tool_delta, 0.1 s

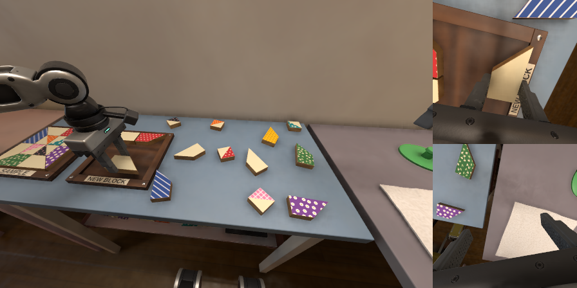R 413 135 227, 0 100 0, 94 0 35, 110. L -268 301 261, 0 100 0, -10 0 -99, 45. Base. Head 6 42. Camera 358, 0 67 74, 100 0 0

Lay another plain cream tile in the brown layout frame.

R500500500 L500501502500501499490 B500500500
